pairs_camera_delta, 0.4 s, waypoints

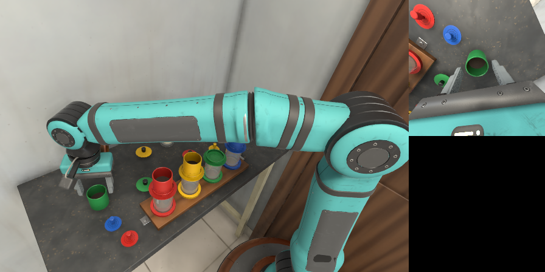R -302 148 628, -12 77 63, -98 3 -22, 67. Camera 613, 12 -76 -63

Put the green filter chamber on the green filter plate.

position x=-3 y=+19 z=+16 rotation rx=+0.0 ry=+0.0 rz=+0.0
